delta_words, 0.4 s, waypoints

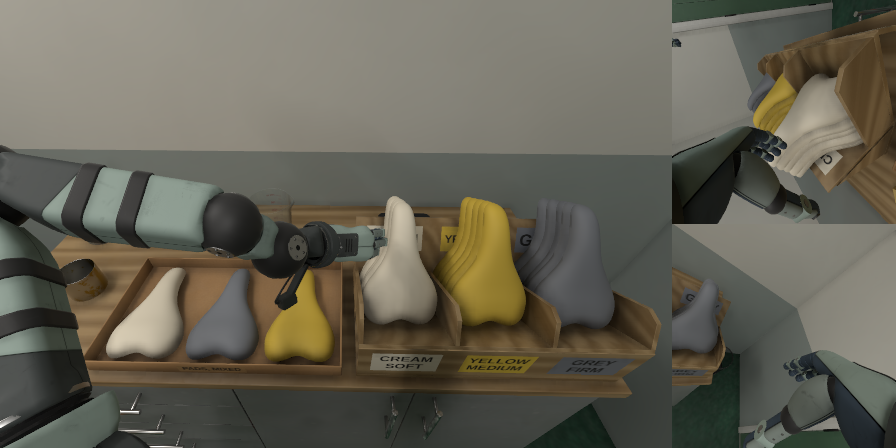R 531 206 117, 1 100 0, 74 -1 68, 81, tips 13 -10 103, 18 89 104, 3 90 105, -11 90 102. L 29 387 391, 2 59 81, -100 -3 5, 70, tips 12 2 104, 18 -80 105, 3 -81 105, -10 -81 102. Base. Head 23 41. Camera 1547, 0 66 75, 100 0 0

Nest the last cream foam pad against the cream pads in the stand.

R near 1 tipaway 0 L left 146 down 35 away 21 tipnear 13 ccw 1 open 1t500500500i500500500m500499501r500500500 B500500500
